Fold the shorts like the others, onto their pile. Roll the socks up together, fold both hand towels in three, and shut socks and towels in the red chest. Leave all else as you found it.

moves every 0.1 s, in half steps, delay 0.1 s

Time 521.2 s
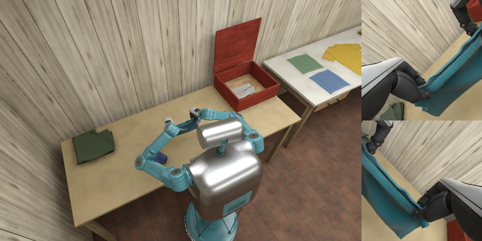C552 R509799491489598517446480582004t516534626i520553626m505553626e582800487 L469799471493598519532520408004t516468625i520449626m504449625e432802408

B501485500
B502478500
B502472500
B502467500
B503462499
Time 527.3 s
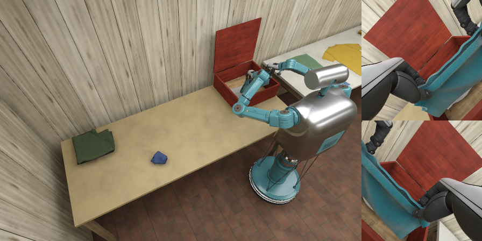C552 R664797602489598518448479583004t516534626i520553626m505553626e745791584 L623797583493598520531521407004t516468625i520449626m504449625e593796505

R479498538 L476498540504500500500
R479500538504500502500 L478502540504500502500
R479504538506500503500 L479504538506500503500
R479508538506500505500 L479508538506500503500
R479512538506500505500 L479512536506500503500
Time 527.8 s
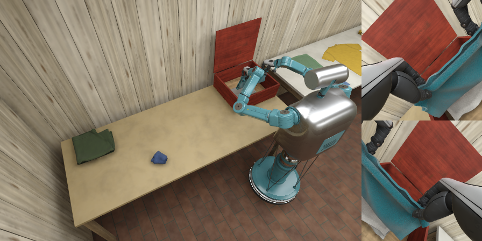C552 R658797612488597520449477583004t516534626i520553626m505553626e742789584 L617797594493597523530524408004t516468625i520449626m504449625e595795507

R481518538506500505500 L479516536508500503500
R481520538508500505500 L479520538508500503500
R479522536 L479524538508500503500
R479524536506500503500e492502497 L479524536506500503500
R481526536508500505500 L479526536506500503500
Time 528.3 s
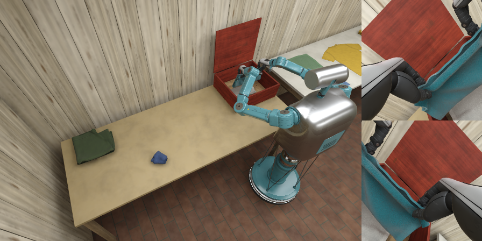C552 R652802623485596525450471581004t516535626i520553626m505553626e739791583 L611802604491596528529530409004t516468625i520449626m504449625e597796508

R481526536508500505500 L481526536508500501500
R481530534506500505500 L481530534508500501500
R481530532506500505500 L479530532508500503500
R483530533506500505500 L481530532508500503500
R485528533508500503500 L483528533508500503500
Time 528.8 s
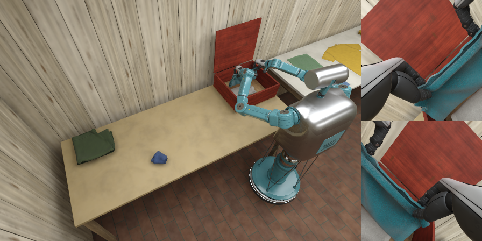C552 R647809633481594530451465580004t515535626i520554626m505553626e736793581 L605809614489594534529535411004t516468625i520449626m504449625e599799510

R483528535508500505500 L483528533508500503500
R483530537508500505500 L481530534508500503500
R481532534508500505500 L483532537508500503500
R483534535508500505500 L483532535508500503500
R483536533508500505500 L483534533508500503500
